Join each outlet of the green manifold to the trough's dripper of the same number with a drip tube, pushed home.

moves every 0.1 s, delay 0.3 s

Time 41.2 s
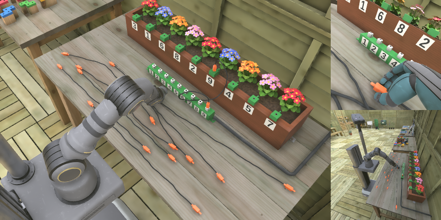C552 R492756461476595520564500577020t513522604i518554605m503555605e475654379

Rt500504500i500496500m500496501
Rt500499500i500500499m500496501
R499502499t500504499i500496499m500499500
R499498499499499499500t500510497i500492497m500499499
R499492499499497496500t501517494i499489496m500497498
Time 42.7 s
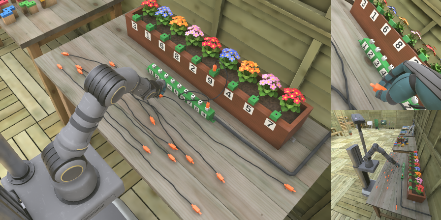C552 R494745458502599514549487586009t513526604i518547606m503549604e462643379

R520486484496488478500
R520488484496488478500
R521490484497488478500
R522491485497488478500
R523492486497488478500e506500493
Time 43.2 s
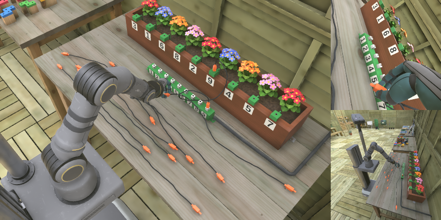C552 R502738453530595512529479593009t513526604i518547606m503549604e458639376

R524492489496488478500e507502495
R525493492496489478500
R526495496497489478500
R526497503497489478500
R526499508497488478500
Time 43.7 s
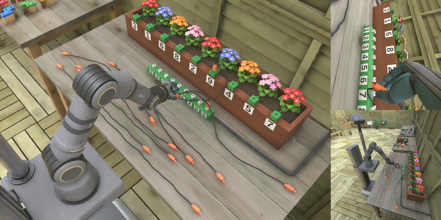C552 R512733447558580516504478597009t513526604i518547606m503549604e459638373

R523501514497488478500
R521503518497488478500
R518505521497488477500
R515506521496489478500
R511506518497489479500
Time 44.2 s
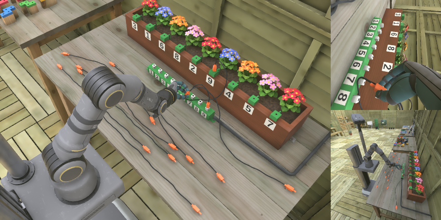C552 R523731448576561524482484597009t513526604i518547606m503549604e464642375

R507505513497490481500
R504503508498493486500
hold
hold
hold
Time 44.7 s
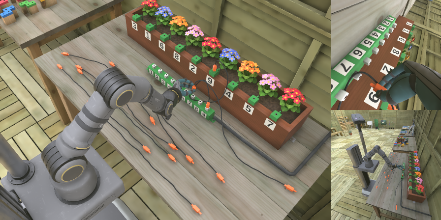C552 R528732456586540533466495594009t513526604i518547606m503549604e468650382

hold
hold
R500509499501500502500
R500518499502500502500
R501521499502500502500
R501518500
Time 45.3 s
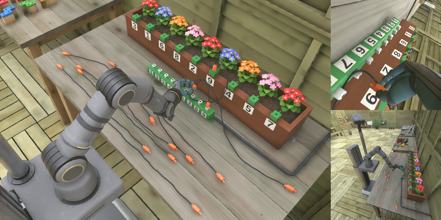C552 R529733458587532537461500592009t513526604i518547606m503549604e469651383

R501514500502500501500
R500511499503500501500
R500508499
hold
Rt502514496i499490496
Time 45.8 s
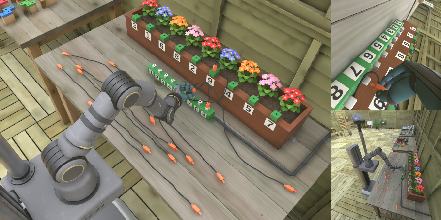C552 R529739458587533537461497592009t513527604i518547606m503549604e472656385

Rt502515495i499489496m501496499
Rt503517494i499488495m501495498
hold
R501503499500500501500t504519493i500486494m500494498
R501505499503500502500t505526489i500481491m500491496
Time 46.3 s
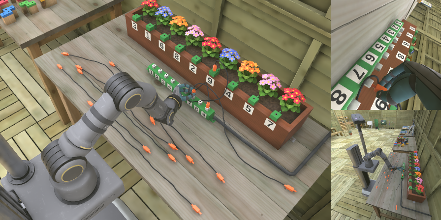C552 R529740458587532538461495592009t511527604i517547606m503549604e473657385

R502508499505500503500t505527488i499481491
R503510498506500503500
R503512497505500503500t506527488i499480491
R504514496504500502500
R504515496502500502500
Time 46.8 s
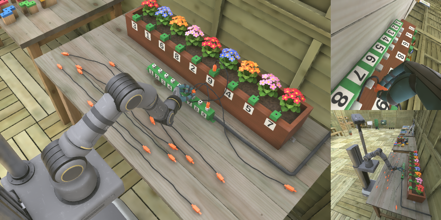C552 R529741458586532539461492592007t510528604i517547605m503549605e474658385

R505515495501500502500
R505513495501500502500m501489495
R506511494
hold
R504504498497501500500
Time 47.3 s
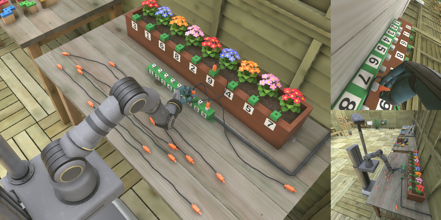C552 R529744457585531542461485591006t506530603i518547606m503550605e476662385

R502498501494501499500
R501495502491501498500
R501494503490501497500
R501495502492501497500
R501496502495500498500
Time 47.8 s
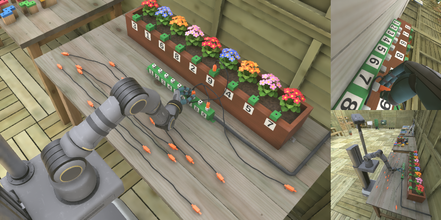C552 R529744457585532542461485591006t505530603i518548606m505551605e477662385

hold
R501497501
hold
hold
Rt507524490i497481491m499491496
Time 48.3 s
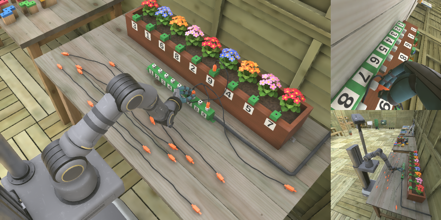C552 R529743457586533538461495592007t508529603i519548606m505550605e474659386

Rt505513496i498492496m499497498
Rt504499500i499504499m499504500
Rt504494501i498509499m500507500
Rt504494500i500509499m500507500
Rt503494500i499507500m500504500
Rt501497500i500502500
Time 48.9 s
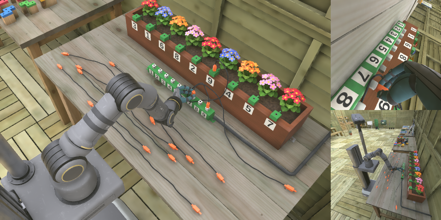C552 R529743457586533538461495592009t510528604i519549606m504551605e474659386

Rt499499500
R501498499499500499500t499501500i500499500
R502494498497500497500
R503493498496499496500
hold
R502497499
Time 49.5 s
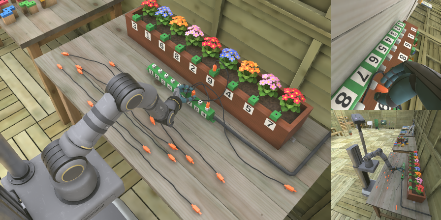C552 R529743458586533538461495592022t513522604i518556605m504557605e474659386

hold
hold
hold
Rt500504500i500496500m500495500
hold
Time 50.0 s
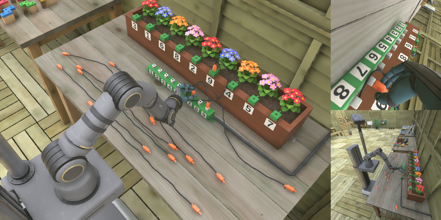C552 R530741457587531538460500592021t513522604i518556605m504557605e473657385

Ri500496500m500495500
Rt500503500i500496500m500495500
Rt500503500i500496500m500495500
Rt500503500i500495500m500497500
Rt500503499i500497499m500498499
Rt501515495i499490496m500494497
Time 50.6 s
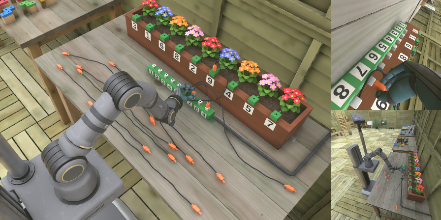C552 R530741457587531538460500592012t513527604i518551605m504551605e472657385

Rt502525490i499484493m500490496
Rt503527488i499482492m500489495
hold
Rt503526488
Ri498481492
Rt503526488
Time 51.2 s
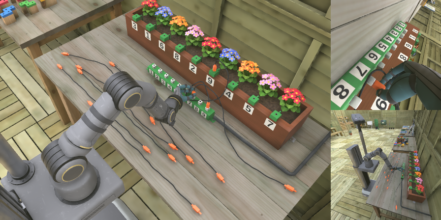C552 R530741457587531538460500592006t513530604i518549605m503547605e473657385

hold
hold
hold
R501502499504500502500
R501504499508500503500
R502507498508500504500
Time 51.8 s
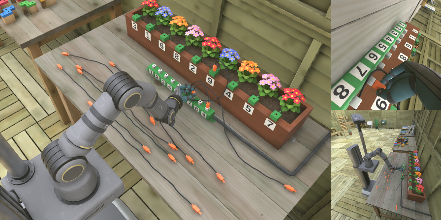C552 R530741457587531538460500592006t513530604i517549606m502547605e472657385

R502510498507500503500
R503513497
R503515496503500502500
R504516496
R504517495500501502500
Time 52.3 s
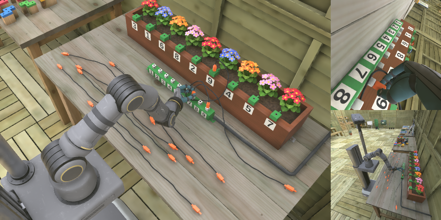C552 R530741457586530541460492591006t512530604i517549606m502548605e475659385

R505517495499501503500
R505516495
R503510498496501502500
R501504501493501500500
R500501503490501499500
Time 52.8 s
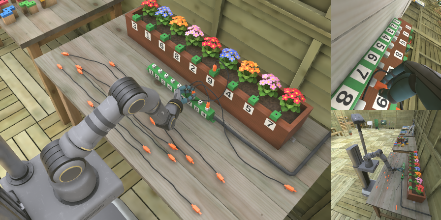C552 R530742456586528543460486590006t509533603i517551606m501551605e476662385

R500500503489500498500
R500501502491500498500
hold
hold
hold
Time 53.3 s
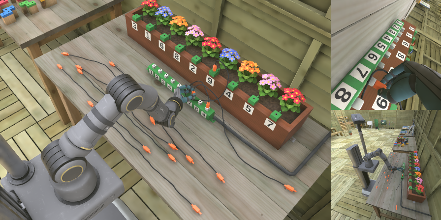C552 R530741457587530540460493592006t511532603i517551606m501549605e474659385

hold
Rt503522490i500482492m502491496
Rt502507497i500494497m502501499
R500503501t500489500i500509499m501512500
Rt500483500i499514499
Rt500482501i500516500m501514501
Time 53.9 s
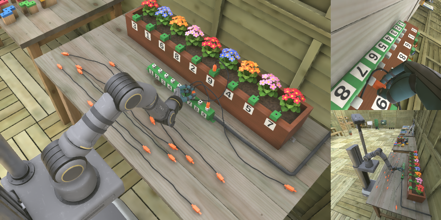C552 R530741457587530539460498592006t513531604i519550606m502548605e473658385

Rt500489500i499510500m501510500
Rt500496500i499503500m500506500
Rm500502500
hold
hold
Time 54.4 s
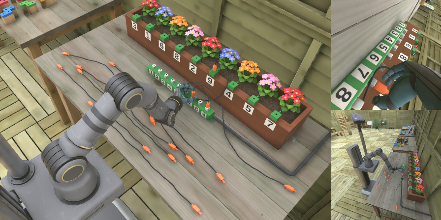C552 R530742457587531538460498592039t513513604i518566605m504564605e473658386

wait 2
R500499499
R499499499
R497499498
R494498497
R488496494500501502500
R482493491500504504500e492485493
R477490489500507509500
R475488487501512513500
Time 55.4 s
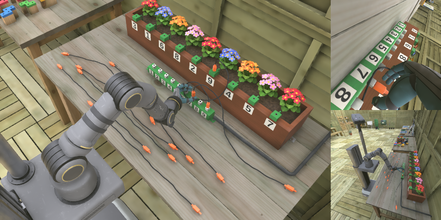C552 R529742457587531538460498592039t513513604i518565605m503565605e473657386

R475487485501515517500
R476486484501516519500
R479485481501517520500
R483484479502517521500
R489484476502517521500
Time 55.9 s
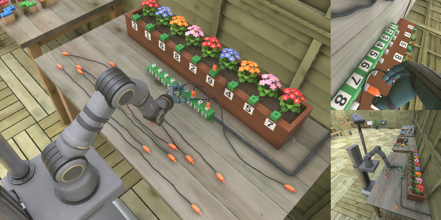C552 R521738452586542529471493595039t513513604i518565605m503565605e467649382

R497485474502517521500
R503486472501517520500
R508488471501518520500
R511488472501518520500
R514489472502518521500
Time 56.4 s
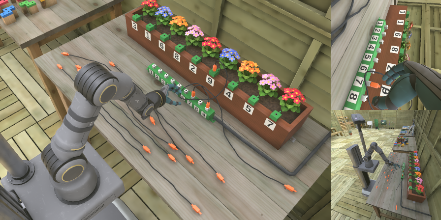C552 R514734444577562513494487599039t513513604i518565605m503565605e458639375

R516490472502517521500
R517491472502517520500
R518491472501517520500
R518492473501518520500
R517493476501517520500
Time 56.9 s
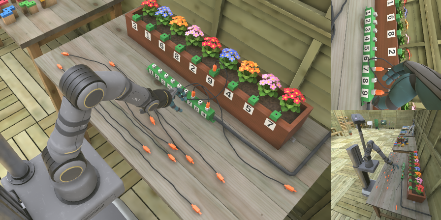C552 R517729432558581498522487597039t513513604i518565605m503565605e453634368

R514494482501516519500
R510496488501513515500
R506497493
hold
hold
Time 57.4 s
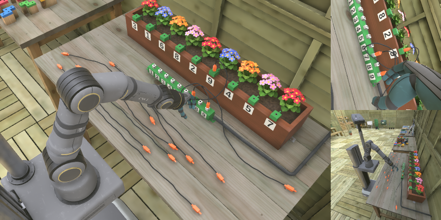C552 R523727421529595488548497588039t513513604i518565605m503565605e452633365

hold
hold
B500498500
B500490500
B499479500
B499468500
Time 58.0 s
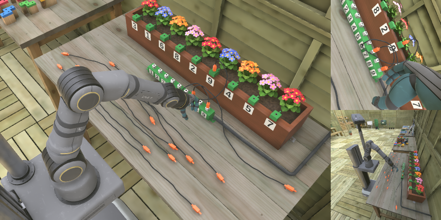C552 R524726419520597487554500584039t513513604i518565605m503565605e452633366

B499459500
B499451500
B498444499
B498438499
B498435500
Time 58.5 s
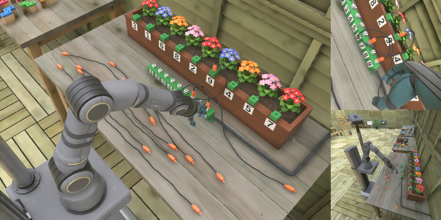C552 R533726410521597486554500584039t513513604i518565605m503565605e461633356

B498433500
B498433500
B498435499
B499440499
B499445500
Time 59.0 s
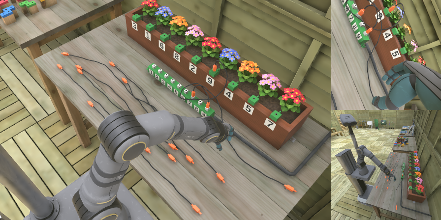C552 R553726387521597486554500584039t513513604i518565605m503565605e483633331

B499452500
B499461500
B499471500
B499481500
hold
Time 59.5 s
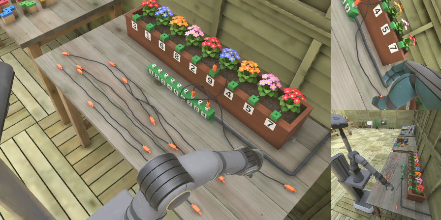C552 R576726360520597487555500584039t513513604i518565605m503565605e504633307

hold
hold
hold
hold
hold
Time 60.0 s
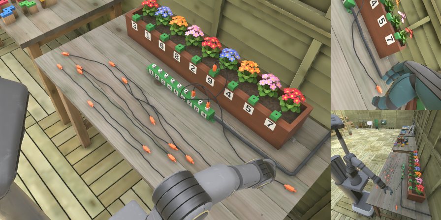C552 R582726353520597487555500584039t513513604i518565605m503565605e509633300

hold
R509505501
R518511503
R532521505
R543527506
R550532507
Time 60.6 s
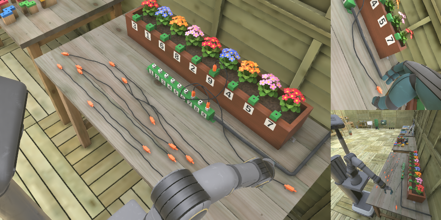C552 R582726354521597486555500584039t513513604i518565605m503565605e510633300

R552534507
R552534508
R550533507501499500500
R542527506
R531520504
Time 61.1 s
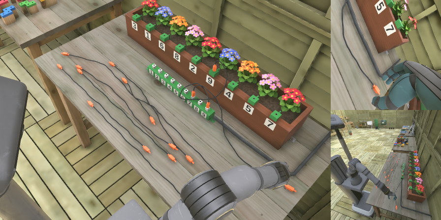C552 R598736356520597486555501584039t513513604i518565605m503565605e525643305

R518511502
R509505501
hold
hold
hold
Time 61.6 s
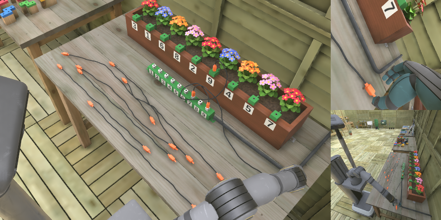C552 R613747359520597487554500584039t513513604i518565605m503565605e537657307

hold
R498507501500501500500t500505500i500496500m500495500
R497515502500502500500
R496521503i500496500m500495500
R497522503500502500500t500504500i500496500m500495500
R498520502i500496500m500495500
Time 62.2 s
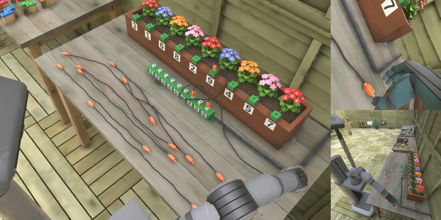C552 R614747359520597487554500584038t513514604i518564605m503564605e538658307

R499516501t500503500i500496500m500495500
R500511500t500503500i500496500m500495500
Rt500503500i500496500m500495500
R500503499t500504500i500496500m500495500
Ri500496500m500495500
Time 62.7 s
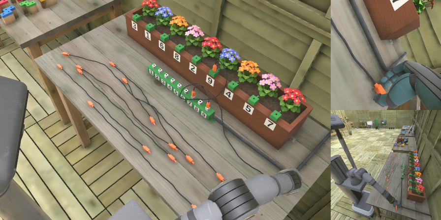C552 R613755360520597486556500583025t513520604i518558605m504556605e539662309

Rt500504500i500495500m500495500
Rt500504500m500495500
Ri500494500m500494500
Rt500499500i500493499m500500499
Ri500493499
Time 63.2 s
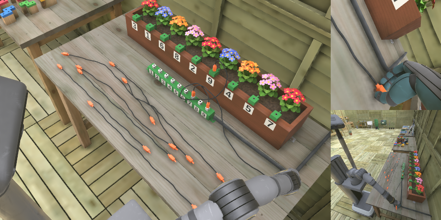C552 R613756360520597487556499583015t513524604i517555606m504549606e540662309

Ri500493499
R499500499500501501500i500494500
R499492499501502501500i500494500
R497480500504506501500t500501500i500494499
R494465505508511501500t500508499i500496498m500499500
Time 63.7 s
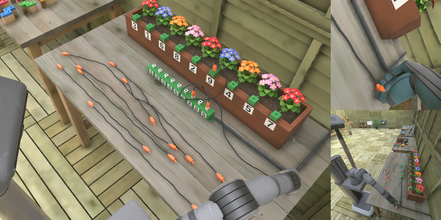C552 R613756360520597487556499583012t513524604i517549606m503548605e540662309

R488456510512516502500t501514497i500494497m500497499
R483454515515518503500t501510497i500497498m500498499
R477455519518518503500t502509497i500495497
R473458522519518502500t502510497i499493497m500497499
R470461525520518502500t502511497i499492497
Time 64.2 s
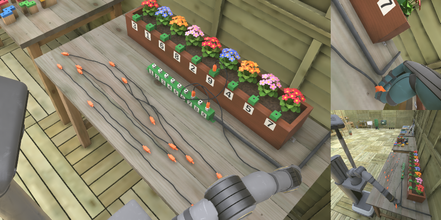C552 R612750361518598491562496578010t512524605i518546606m503548605e536656309

R468465527520517502500
R468467528521516502500
R467468529521515502500m500497498
R466469529522514503500
R465470529522513503500
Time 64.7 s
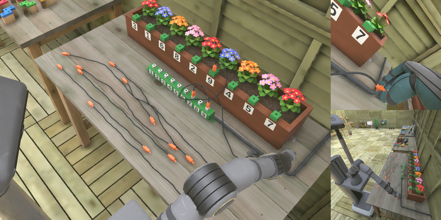C552 R602732370515598511580481557009t513526604i518547605m503548605e524645310

R465470529523513503500
R466470529523512503500
R467470531524511503500
R469470532524510504500
R475470534524509504500
